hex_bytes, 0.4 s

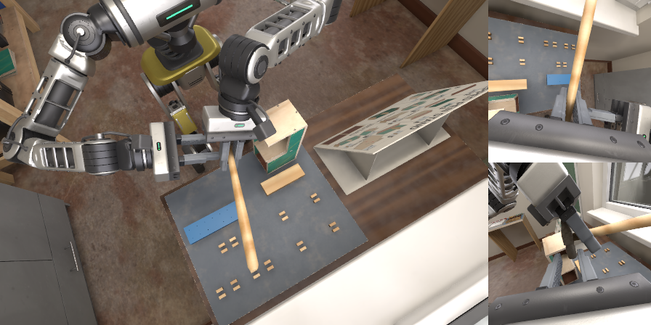R -96 483 213, 93 30 20, 21 -1 -98, 29. L -60 481 176, -20 84 -50, -92 -33 -20, 12. Base. Camera 806, -6 94 34, 100 6 0

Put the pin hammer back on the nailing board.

7F98088FB8028107FCBC280080B800800800800F9C800800800
